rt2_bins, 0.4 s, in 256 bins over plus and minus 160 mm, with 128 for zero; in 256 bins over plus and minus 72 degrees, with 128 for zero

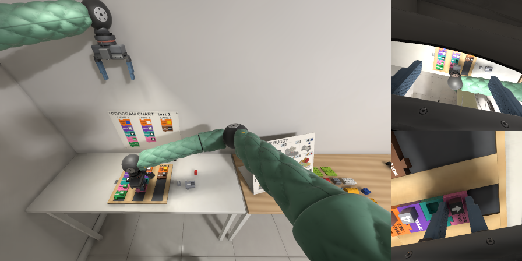R 530 307 39, 0 0 -100, -100 0 0, 30. L 756 352 575, 0 0 -100, 0 -100 0, 110. Camera 150 8 761, 77 0 -63, 0 -100 0

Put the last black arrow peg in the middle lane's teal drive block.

0 130 127 139 128 128 128 186 128 128 128 128 128 128 0
